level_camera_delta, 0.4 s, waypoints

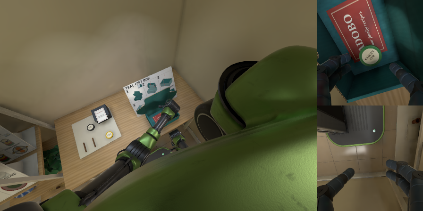R 155 1046 122, 0 100 0, -52 0 86, 60, tips 0 -39 145, 12 38 146, -12 38 146. L 82 856 389, 0 100 1, -6 -1 100, 74, tips 0 47 145, 12 -45 147, -12 -45 147. Base. Camera 1750, 0 89 46, 100 0 0

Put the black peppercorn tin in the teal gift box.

R500500500500500500499t500500499i500500500m500500500 L468440437508484507519t500509500i500490500m500490500 B500500500
